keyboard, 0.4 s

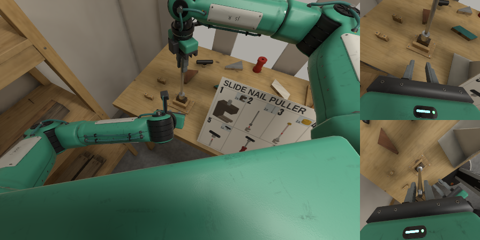R 9 391 458, 0 100 -1, 53 -1 -85, 22. L -24 539 339, 15 71 69, 98 -1 -21, 30. Base. Camera 634, 0 87 49, 100 0 0

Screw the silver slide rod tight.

R> a1 q50 j1
